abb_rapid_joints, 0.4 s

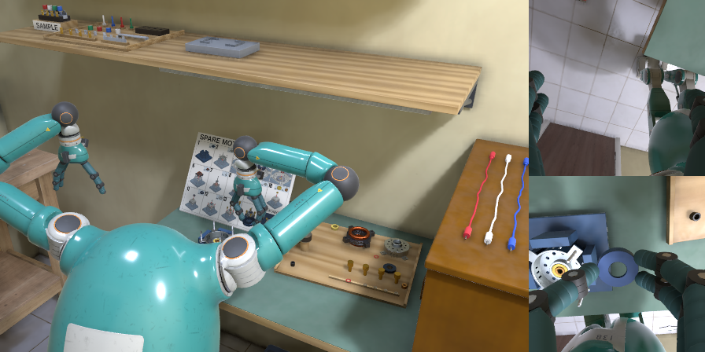R joints 134 77 -78 122 -63 94 2, 399 -169 1005, 1 -2 -100, -28 -96 2, 33, tips 0 -25 146, 12 24 146, -12 25 147. L joints 127 109 -57 122 -51 115 -37, 320 341 1095, 0 0 -100, 0 -100 0, 126, tips 0 75 145, 12 -74 147, -12 -74 147. Torso joints 377. Camera -834 -500 1815, 86 20 -46, 22 -98 0
T_ROB_R: MoveAbsJ [134.2,76.7,-78.1,122.1,-63.3,94.2,2.1], vmax, fine, tool0;
T_ROB_R: g_MoveTo 32.6;
T_ROB_R: Set_thumb [0.0,-25.4,145.6];
T_ROB_R: Set_index [11.5,23.7,146.4];
T_ROB_R: Set_middle [-11.5,24.9,146.9];
T_ROB_L: MoveAbsJ [127.3,108.9,-56.6,121.6,-51.4,115.2,-37.2], vmax, fine, tool0;
T_ROB_L: g_MoveTo 126.1;
T_ROB_L: Set_thumb [0.0,75.1,145.4];
T_ROB_L: Set_index [11.5,-74.0,146.6];
T_ROB_L: Set_middle [-11.5,-74.0,146.6];
Set_torso [377.3];

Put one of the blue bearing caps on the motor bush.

T_ROB_R: MoveAbsJ [134.7,61.3,-80.5,120.9,-66.4,87.5,14.8], vmax, fine, tool0;
T_ROB_R: g_MoveTo 17.9;
T_ROB_R: Set_thumb [0.0,-20.5,144.8];
T_ROB_R: Set_index [11.5,20.6,145.8];
T_ROB_R: Set_middle [-11.5,20.5,146.0];
T_ROB_L: MoveAbsJ [127.5,108.8,-56.5,121.5,-51.2,115.4,-37.0], vmax, fine, tool0;
Set_torso [376.1];
